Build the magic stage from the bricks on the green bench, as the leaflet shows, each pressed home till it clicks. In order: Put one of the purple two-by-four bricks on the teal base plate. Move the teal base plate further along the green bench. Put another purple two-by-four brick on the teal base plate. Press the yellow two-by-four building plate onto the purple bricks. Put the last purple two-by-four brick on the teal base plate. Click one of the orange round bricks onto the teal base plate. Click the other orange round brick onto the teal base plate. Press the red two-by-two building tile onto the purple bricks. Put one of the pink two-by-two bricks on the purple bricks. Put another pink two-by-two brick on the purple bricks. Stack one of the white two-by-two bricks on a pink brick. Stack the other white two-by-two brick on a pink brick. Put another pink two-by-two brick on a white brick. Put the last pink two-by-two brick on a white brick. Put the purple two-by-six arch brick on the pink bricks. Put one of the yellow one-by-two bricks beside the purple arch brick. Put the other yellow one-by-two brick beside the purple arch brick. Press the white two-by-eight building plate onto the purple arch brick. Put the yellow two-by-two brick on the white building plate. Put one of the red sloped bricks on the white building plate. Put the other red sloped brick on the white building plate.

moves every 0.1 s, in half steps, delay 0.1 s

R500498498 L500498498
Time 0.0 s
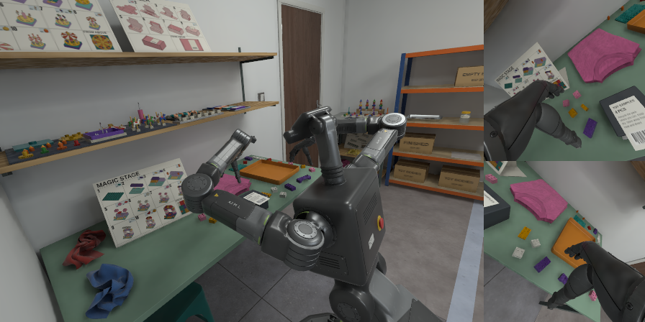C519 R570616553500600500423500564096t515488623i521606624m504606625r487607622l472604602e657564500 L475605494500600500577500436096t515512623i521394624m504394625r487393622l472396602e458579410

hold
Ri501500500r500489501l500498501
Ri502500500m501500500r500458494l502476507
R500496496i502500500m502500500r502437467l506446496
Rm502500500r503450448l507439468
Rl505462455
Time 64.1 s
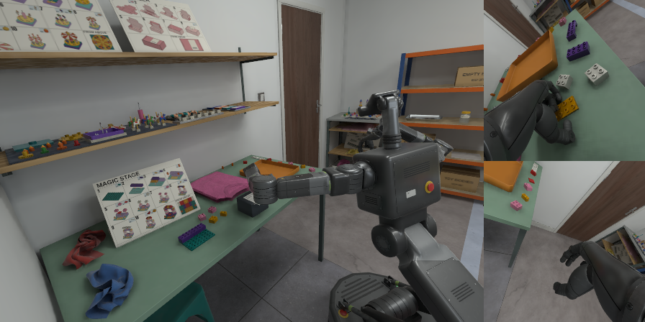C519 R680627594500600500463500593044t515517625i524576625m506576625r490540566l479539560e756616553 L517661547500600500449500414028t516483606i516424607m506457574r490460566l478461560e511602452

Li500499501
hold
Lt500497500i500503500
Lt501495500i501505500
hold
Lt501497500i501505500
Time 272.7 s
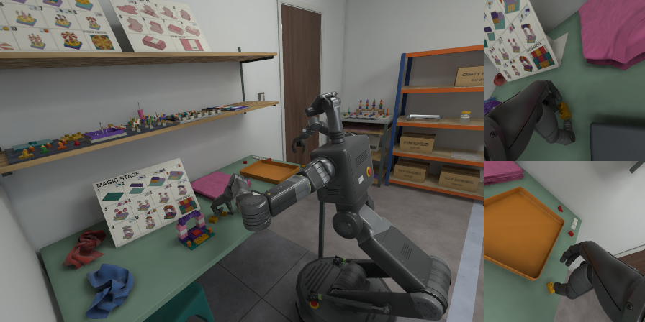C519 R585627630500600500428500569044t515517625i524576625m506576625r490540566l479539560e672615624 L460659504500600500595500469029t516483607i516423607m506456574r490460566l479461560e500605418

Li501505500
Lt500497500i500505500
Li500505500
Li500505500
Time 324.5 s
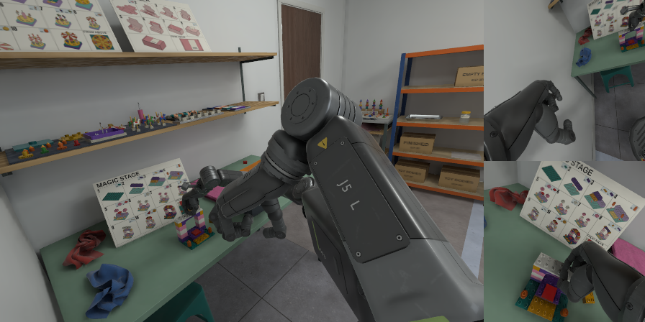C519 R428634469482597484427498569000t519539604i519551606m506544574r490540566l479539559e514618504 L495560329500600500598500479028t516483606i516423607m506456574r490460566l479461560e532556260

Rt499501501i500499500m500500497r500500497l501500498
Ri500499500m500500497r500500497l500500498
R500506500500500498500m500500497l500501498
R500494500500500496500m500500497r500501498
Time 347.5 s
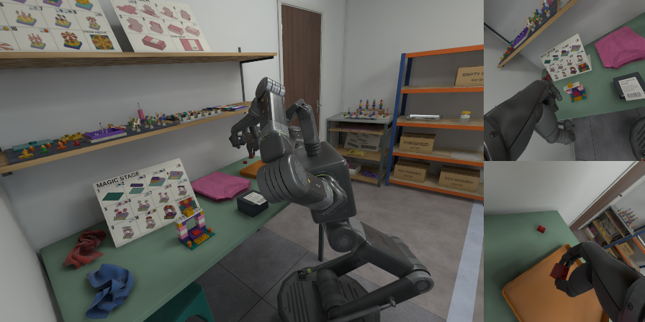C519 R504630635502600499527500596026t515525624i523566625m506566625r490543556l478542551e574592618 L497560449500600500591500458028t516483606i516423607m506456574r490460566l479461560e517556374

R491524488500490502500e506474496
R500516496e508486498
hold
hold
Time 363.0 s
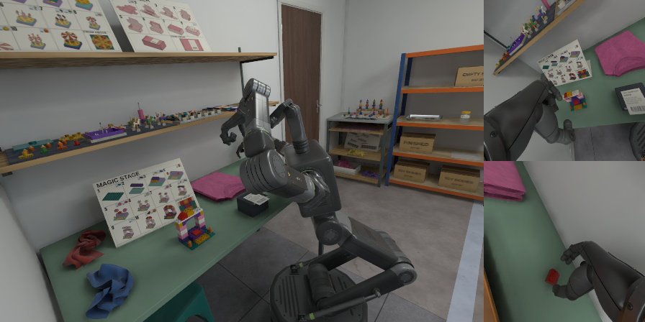C519 R490646685500600499400500509053t515513625i524580625m507581626r490540566l479540559e561620629 L488559462500600500591500458028t516483606i516423607m506456574r490460566l479461560e507556386

R502514498
R500504498
R500498498
hold
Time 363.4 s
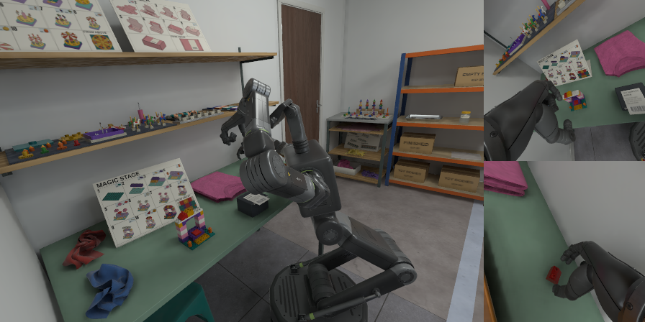C519 R491649686500600500400500508053t515513625i524580625m507581626r490540566l479540559e561621629 L488559462500600500591500458028t516483606i516423607m506456574r490460566l479461560e507556386

hold
R502508494t500505500i500495500m500494500
R504520490
R504526492t500505500i500495500m500494500
R502524496t500504500i500495500m500494500
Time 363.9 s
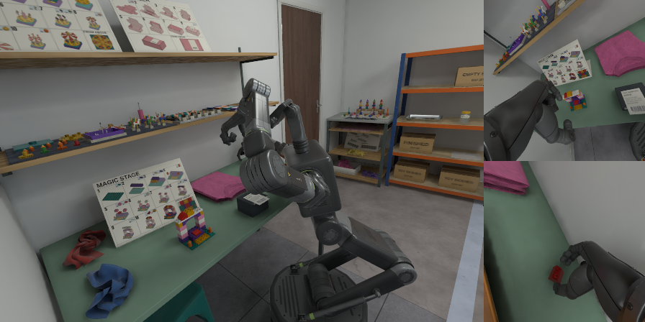C519 R491652685500600500400500508044t515516625i524576625m507576626r490540566l479540559e561623628 L488559462500600500591500458028t516483606i516423607m506456574r490460566l479461560e507556386

R500518498t500504500i500495500m500494500
R502510498t500504499i500495500m500494499
R502502498t500505499i500495500m500494499
Rt500504500i500495500m500494500
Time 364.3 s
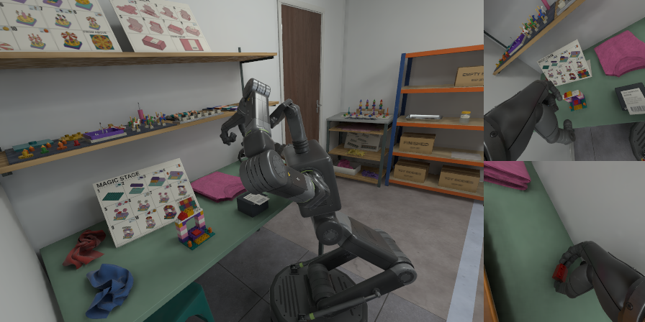C519 R491656685500600500400500508033t515521624i524570625m507569625r490540566l479540559e562625627 L488559462500600500591500458028t516483606i516423607m506456574r490460566l479461560e507556386

Ri500495500
Rt500498500i500495500m500501500
Rt500505499i499498499m499497498
Rt501516496i499495498m499493497r500500498l500500499
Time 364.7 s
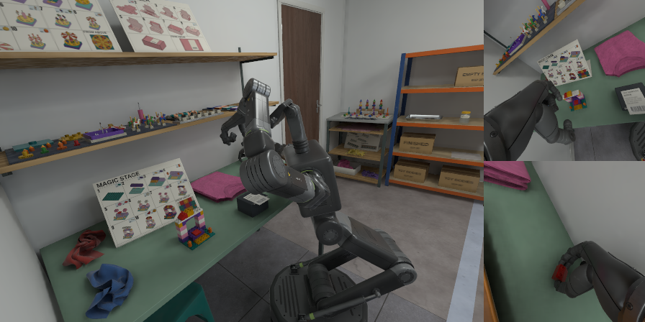C519 R491656685500600500400500508030t515521624i524565626m507566626r490540566l479540559e562625627 L488559462500600500591500458028t516483606i516423607m506456574r490460566l479461560e507556386

Rt502525493i498492497m499488496r500500497l500500497
Rt502526492i499489497m500488495
Rt502525493i499488497m500487495r500500497l501501498
R500484496r500500497l501501498
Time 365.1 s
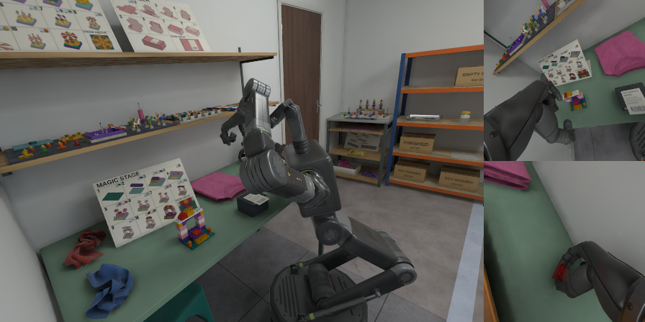C519 R491656685500600500400500508026t515524624i524566625m506565625r490540563l479540556e562625627 L488559462500600500591500458028t516483606i516423607m506456574r490460566l479461560e507556386

R498460492l501501498
R485438479r500500497l500500498
R466428455500502500500
R449430434500504500500r500501497l500500498e500478506
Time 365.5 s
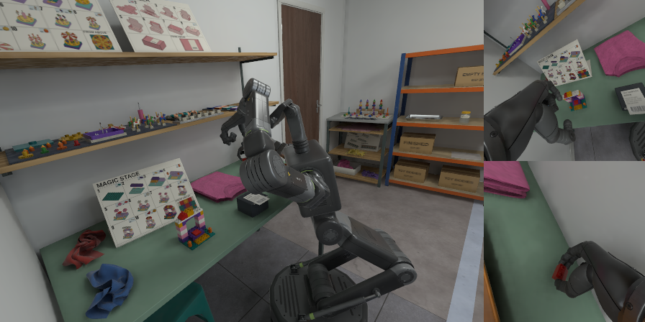C519 R489648682500600500400500508026t515524624i524565625m507565625r490540560l479541554e562623628 L488559462500600500591500458028t516483606i516423607m506456574r490460566l479461560e507556386

R438434423500506500500
R440442417500506500500
R444448410500506502500r500501499l500501499
R448454402
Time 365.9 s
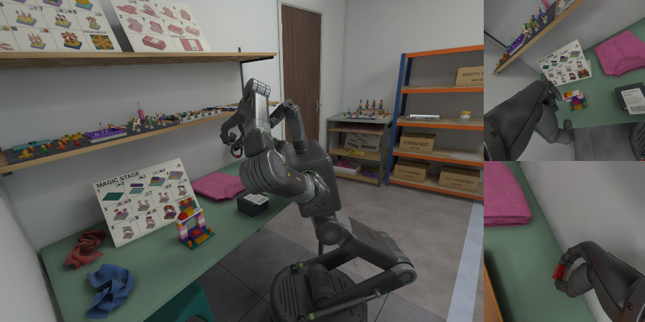C519 R477636667501600501401500512026t515524624i524565625m507565625r490541557l479541552e561618629 L488559462500600500591500458028t516483606i516423607m506456574r490460566l479461560e507556387

R453462398498504502500
R461470394498506502500r500501499
R467480389
R471486385498504502500
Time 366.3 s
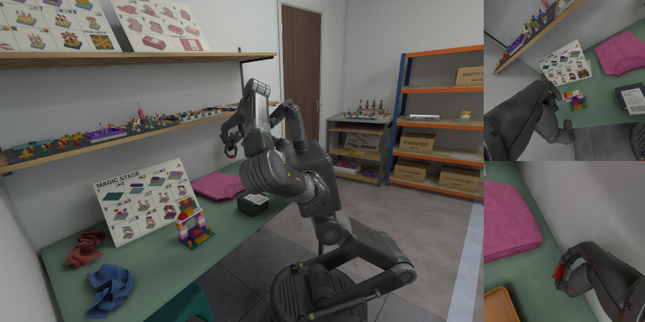C519 R467629647500600500401500516026t515524624i524565625m507565625r490542556l478542551e560614630 L488559462500600500591500458028t516483606i516423607m506456574r490460566l479461560e507556387

R477490385498506500500
R479494383500506500500
R481496383500506500500
R481498383498504502500
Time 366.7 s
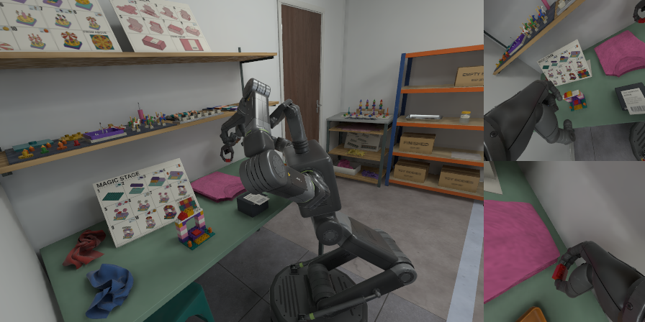C519 R462628624500600501402500520026t515524624i524565625m507565625r490543556l478542551e557612630 L488559462500600500591500458028t516483606i516423607m506456574r490460566l479461560e507556387

R481496385498504502500
R481496385500504500500
R481496383500504500500
R481498381500504500500
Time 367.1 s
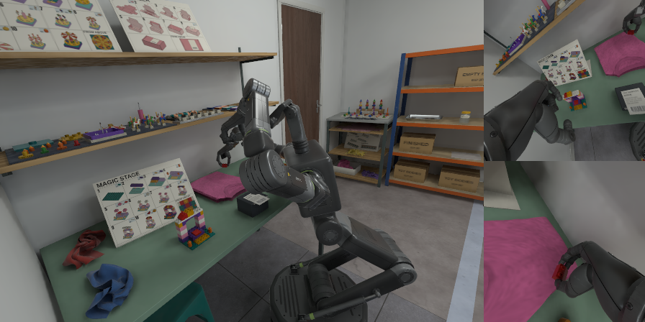C519 R458628601499600500403499523026t515524624i524565625m507565625r490543556l478542551e544620627 L487559462500600500591500458028t516483606i516423607m506456574r490460566l479461560e507556387

R483498383498504500500e412514460
R493496384498504500500e427490469
R511498389500506500500e443468481
R539500424e484454505
